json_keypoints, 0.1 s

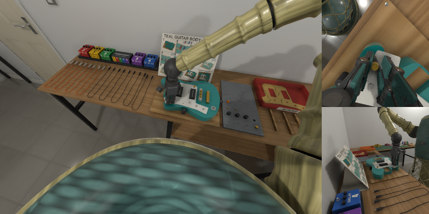R 567 5 81, 0 0 -100, 96 27 0, 19. Base. Head 7 55. Camera 122 8 636, 57 7 -82, 12 -99 0
{"arm": {"points": [567.4, 6.0, 200.6, 548.4, 0.2, 80.6, 586.4, 10.8, 80.6]}, "base": [0.0, 0.0, 0.000], "head": [0.119, 0.960]}

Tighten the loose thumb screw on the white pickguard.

{"arm": {"points": [567.4, 5.6, 200.4, 552.8, -7.9, 80.4, 582.3, 18.3, 80.4]}, "base": [0.1, 0.0, 0.000], "head": [0.119, 0.959]}
